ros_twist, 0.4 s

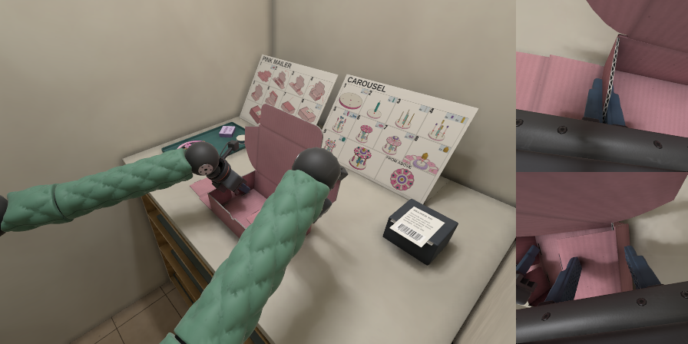R 810 -16 91, 20 38 -90, 13 -92 -36, 59. L 804 212 23, 60 2 -80, 3 -100 0, 2. Base. Camera 429 -379 589, 48 66 -58, 80 -60 -3

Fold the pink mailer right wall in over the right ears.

right_twist: {linear: {x: -0.009, y: 0.019, z: -0.038}, angular: {x: -0.52, y: -0.19, z: -0.15}}
right_gripper: {position: 0.059}
left_twist: {linear: {x: 0.001, y: 0.001, z: 0.007}, angular: {x: 0.00, y: 0.02, z: 0.00}}
left_gripper: {position: 0.000}
cmd_vel: {linear: {x: 0.000, y: 0.000}, angular: {z: 0.000}}
